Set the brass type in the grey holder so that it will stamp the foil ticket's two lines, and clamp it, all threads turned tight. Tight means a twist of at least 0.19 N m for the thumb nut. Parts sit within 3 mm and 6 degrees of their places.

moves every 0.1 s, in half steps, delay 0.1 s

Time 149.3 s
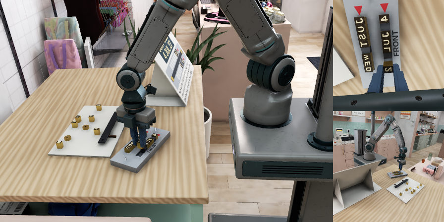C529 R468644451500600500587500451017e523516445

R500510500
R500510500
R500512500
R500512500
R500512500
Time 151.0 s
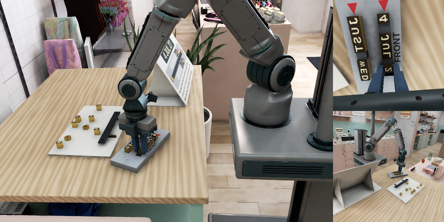C529 R468651451500600500587500451017e518520445

hold
hold
R500494500
R499484502
R494472508500492500500
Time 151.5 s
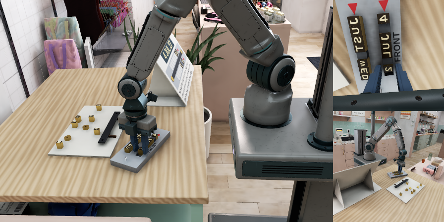C529 R468650451500600500587500451026e518520445

R483464518500482500500
R463470536500468500500
R441484554500452500500
R422494572500440500500
R410498584500434500500
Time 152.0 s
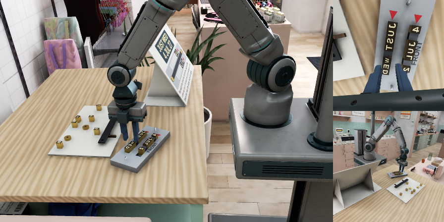C529 R458644460500600500598500478026e518518451

R403498589500432500500
R400500590499432502500
R402500591499432502500
R402498591501432503500
R402498591501434503500
